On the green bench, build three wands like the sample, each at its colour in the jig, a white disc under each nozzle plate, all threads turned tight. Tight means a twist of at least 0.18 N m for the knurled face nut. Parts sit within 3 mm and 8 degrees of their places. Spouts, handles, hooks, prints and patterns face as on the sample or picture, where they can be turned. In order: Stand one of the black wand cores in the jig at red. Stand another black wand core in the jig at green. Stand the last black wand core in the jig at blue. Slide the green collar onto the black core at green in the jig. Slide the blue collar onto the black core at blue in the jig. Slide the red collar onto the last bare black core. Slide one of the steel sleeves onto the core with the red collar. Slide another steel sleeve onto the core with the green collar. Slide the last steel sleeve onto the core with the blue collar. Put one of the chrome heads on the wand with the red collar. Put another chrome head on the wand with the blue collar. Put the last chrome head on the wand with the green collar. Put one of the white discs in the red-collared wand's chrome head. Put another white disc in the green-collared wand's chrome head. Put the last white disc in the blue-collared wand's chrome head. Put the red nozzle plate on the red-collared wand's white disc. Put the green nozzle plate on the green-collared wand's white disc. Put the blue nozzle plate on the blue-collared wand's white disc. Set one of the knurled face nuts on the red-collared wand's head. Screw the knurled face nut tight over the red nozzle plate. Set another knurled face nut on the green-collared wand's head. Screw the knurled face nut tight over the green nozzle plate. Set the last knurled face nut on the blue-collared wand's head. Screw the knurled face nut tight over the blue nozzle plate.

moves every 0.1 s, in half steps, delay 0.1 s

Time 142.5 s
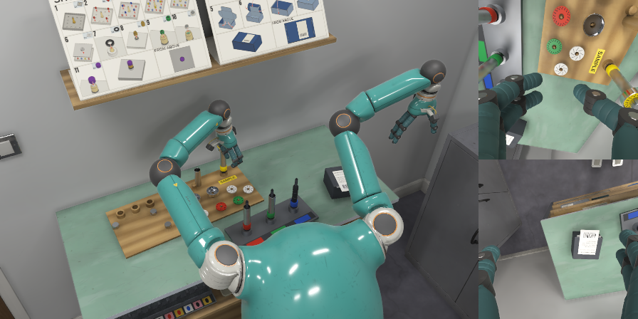C542 R639744549500600500404500473126t500425646i512574647m488574647e576720530 L486786567515599509438502578034t500526645i512475646m488475647e440740498

L425550549508472496500
L425554549507472498500
L425558548507472498500
L428562546505472498500
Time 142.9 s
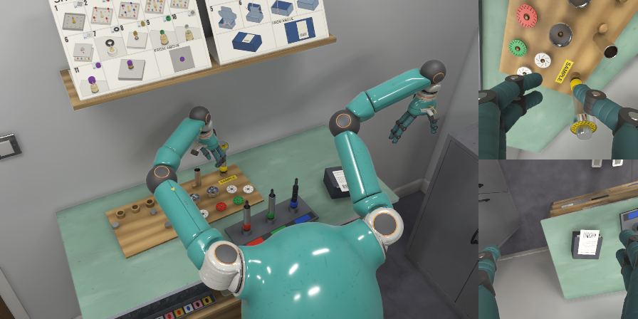C542 R639744549500600500404500473126t500425646i512574647m488574647e576720530 L469797578515598516423501563034t500526645i512475646m488475647e438747498

L433562544505474498500
L447554536504484499500
L461546526504492501500
L477528515
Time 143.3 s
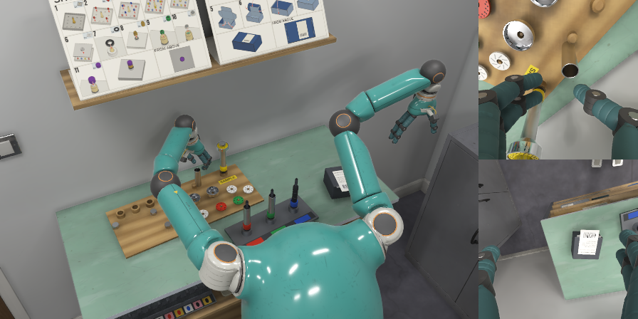C542 R639744549500600500404500473126t500425646i512574647m488574647e576720530 L455810588513597522413501549034t500526645i512475646m488475647e440755500

hold
hold
hold
L501518498
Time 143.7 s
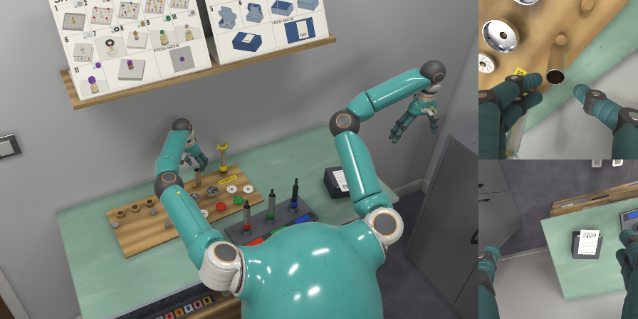C542 R639744549500600500404500473126t500425646i512574647m488574647e576720530 L452814590513597523412500548034t500526645i512475646m488475647e441758501

L503536499
L502544501
L502538501
L500524500
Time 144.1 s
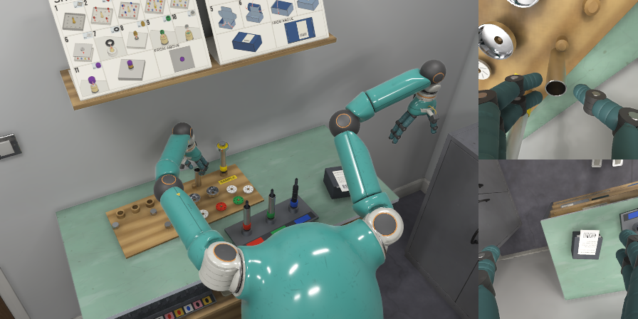C542 R639744549500600500404500473126t500425646i512574647m488574647e576720530 L452820589513597523412500548034t500526645i512475646m488475647e441761501

hold
hold
hold
Lt500497501i500503501m500505500
Lt500496501i500504501m500506500
